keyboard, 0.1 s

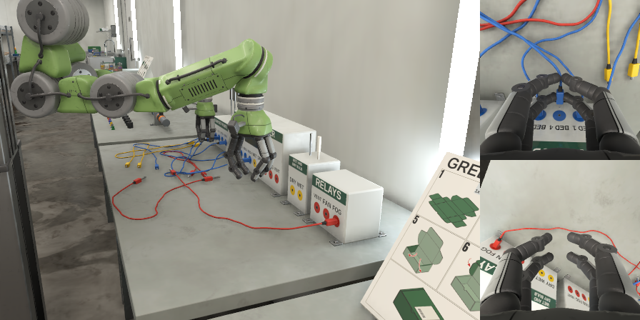R 23 306 920, 0 100 0, -89 0 46, 22, tips 18 -19 147, 18 19 146, -18 19 147, -18 -19 146. L -138 396 1614, -1 100 -1, -36 1 93, 0, tips 18 9 145, 18 -7 145, -18 -11 146, -18 12 146. Base. Camera 454, 0 29 96, 100 0 0

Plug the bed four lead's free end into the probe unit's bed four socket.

L> d1 f1
